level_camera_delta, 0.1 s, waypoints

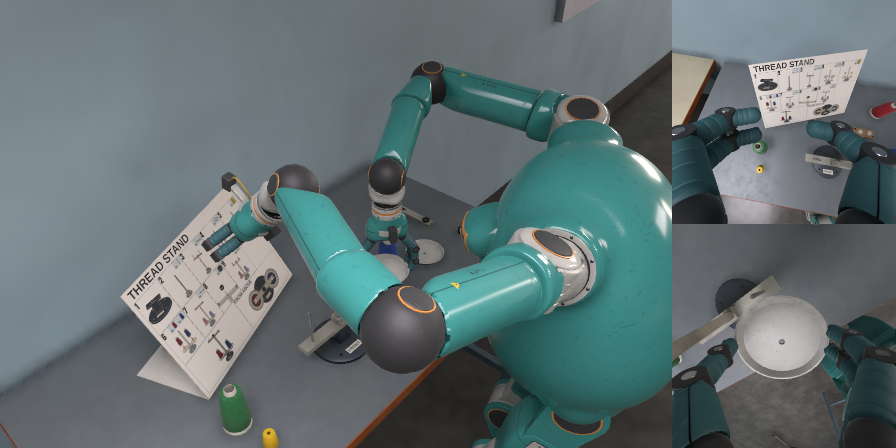R 65 883 988, 0 100 0, 96 0 28, 96, tips 0 -61 146, 12 53 147, -12 53 147. L -220 653 821, -57 70 42, 59 0 81, 44, tips 0 31 129, 12 -30 131, -12 -30 130. Base. Camera 1088, -3 61 79, 100 5 0

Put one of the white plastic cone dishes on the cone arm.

R470500520500500500486t500512501i500492501m500490501 L500500500500500500501t500500500i500501500m500501500 B500500500
